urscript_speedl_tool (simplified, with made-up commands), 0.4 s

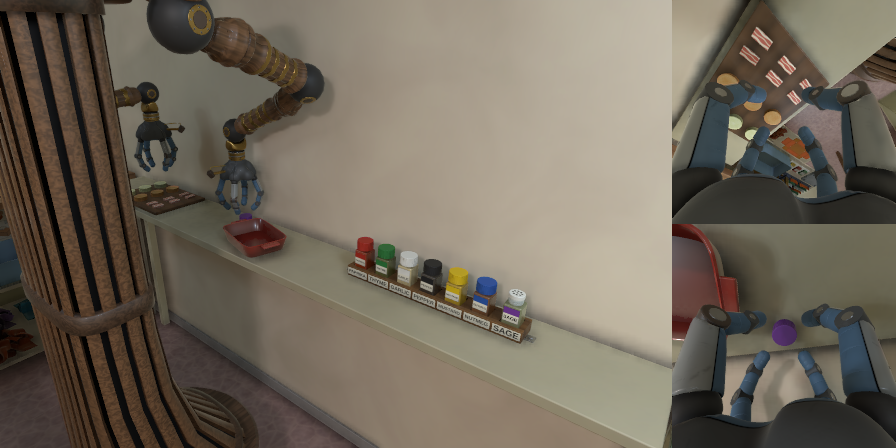R -354 600 1610, 0 100 0, 5 0 100, 75, tips 0 -47 179, 47 0 179, 0 47 179, -47 0 179. L -715 497 1799, 1 100 0, 76 0 -64, 75, tips 0 47 179, 47 0 179, 0 -47 179, -47 0 179. Base. Camera 1531, 0 39 92, 100 -1 0

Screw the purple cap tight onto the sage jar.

right: speedl(in_tool([-0.009, 0.008, 0.015, 0.00, 0.00, -0.12]), a=5)
right: rq_move(169)
right: set_thumb([0.000, 0.013, 0.000])
right: set_index([-0.012, 0.001, 0.000])
right: set_middle([0.000, -0.010, 0.000])
right: set_ring([0.012, 0.000, 0.001])
left: speedl(in_tool([0.000, 0.000, 0.000, 0.00, 0.00, 0.00]), a=5)
left: rq_move(157)
left: set_thumb([0.000, 0.000, 0.000])
left: set_index([0.000, 0.000, 0.000])
left: set_middle([0.000, 0.000, 0.000])
left: set_ring([0.000, 0.000, 0.000])
set_base([0.000, 0.000, 0.000])
